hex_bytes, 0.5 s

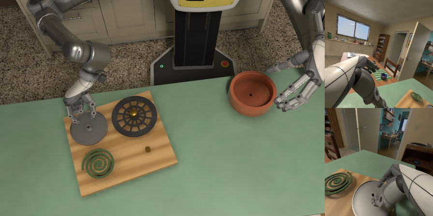R -299 959 472, 16 88 -44, -94 0 -34, 19, tips 15 26 134, 16 75 135, 7 47 80, -11 43 71. L 262 680 424, -78 61 -14, 0 23 97, 104, tips 9 10 133, 25 -112 135, 6 -113 135, -11 -113 131. Camera 1025, -3 88 47, 100 3 0

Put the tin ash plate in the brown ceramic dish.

7D48089897F27EE808D20800800800800800800800800800800800800800800800800800800000800800800800800800800800800800800800
